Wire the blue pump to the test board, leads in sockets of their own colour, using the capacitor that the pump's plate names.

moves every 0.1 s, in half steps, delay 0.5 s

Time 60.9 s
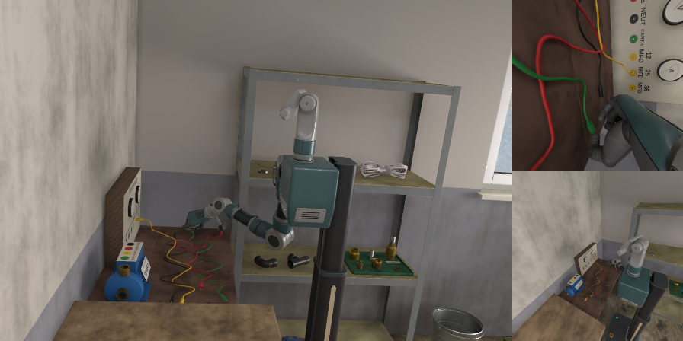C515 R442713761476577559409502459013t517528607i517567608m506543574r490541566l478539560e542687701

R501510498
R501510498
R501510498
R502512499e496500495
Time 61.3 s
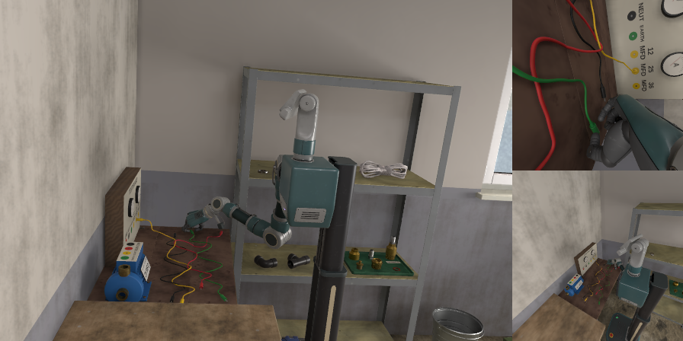C515 R442715761478581554409502460013t517528607i517567608m506543574r490541566l478539560e540687702

R502498499t500501499i500499500e499500502
Rt501503499i501497500m500500498r500500498l500500498e502500506
Rt501504499i501496499m501500497r500500497l501500497
hold
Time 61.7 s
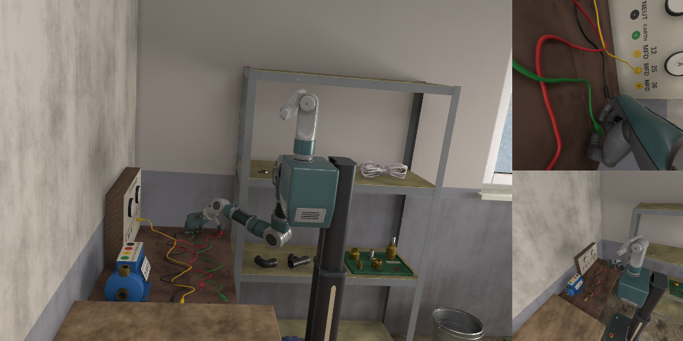C515 R442717761478581554409502460012t517528607i517567607m506543574r490541566l478539560e541687702

R503498497t500503499i500497499m500500497r500500497l501501497
Rm500500497r500500497
Rt500499501i500499502m500500503r500500503l500499503
Rt500502502i500497502l500499504
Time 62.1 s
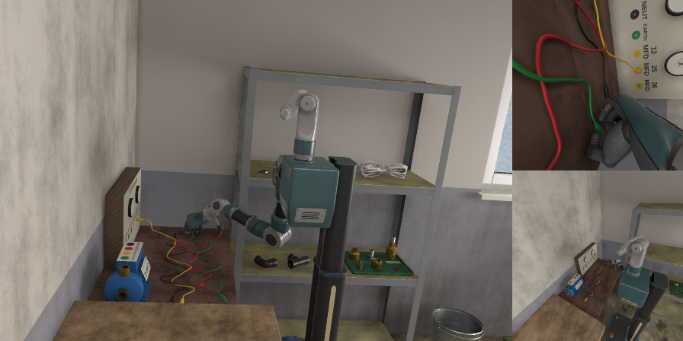C515 R442717761478581554409502460010t517529606i518565607m506543573r490541565l478539559e540687702

R502498499t500503502
Ri500496501
Ri501495500
Rt500501499i500498499
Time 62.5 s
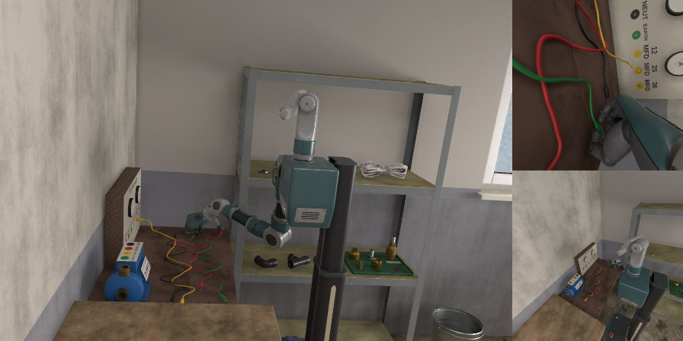C515 R442717761478581554409502460005t518533605i518562606m506544569r490541561l479540555e541687702

Rt500506496i501494496m500500498r500500498l500500498
Rt501511493i502490493m500500497r500500497l501500497
Rm500500497
Rt501512494i502488494m500500497r500500497l501501497
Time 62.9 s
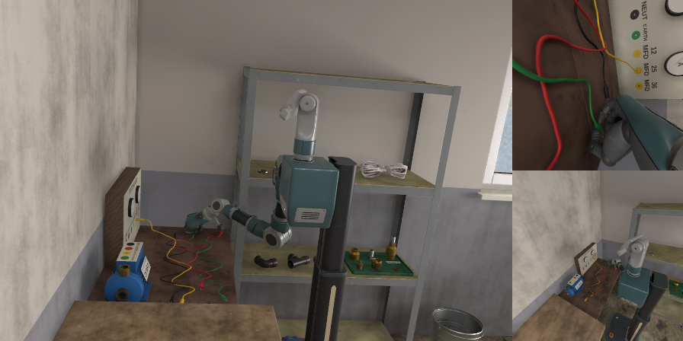C515 R442717761478581554409502460002t518534607i518559608m507543574r490540566l479539559e541687702

Rt501510495i502490495m500500497r500500497
Rt501506497i501493497m500500497l500500498
Rt501507496i502492496m500500497r500500497l500500498
Rt501509495i502491495m500500497l500500498
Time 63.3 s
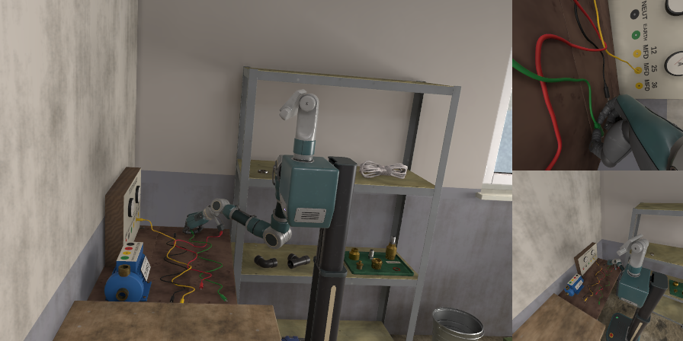C515 R442717761478581554409502460001t517535606i518559607m507544572r490540564l479539557e541687702

Rt501510495i502490495m500500497r500501497l500501498
R501494498t501511494i502489494m500500497l500501498
R501484498t501512494i502488494r500501498
R502470499t501510495i501490495m500501498r500501498
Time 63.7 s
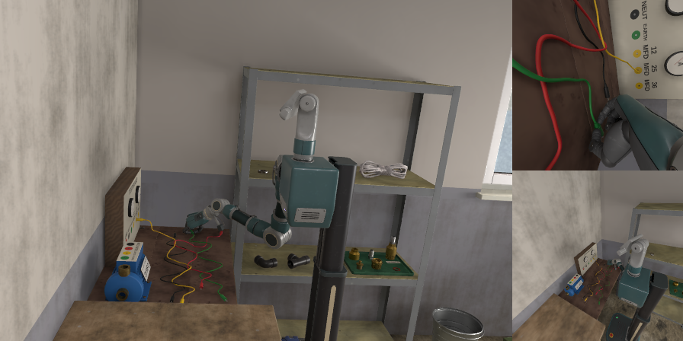C515 R442717761478581554409502460001t518535606i518559608m507544568r490540560l479540554e541687702

R502464499t501506497i500494497l500501499
R502474499t501505498i500495497r499501499
Rm500501499r499502499
hold
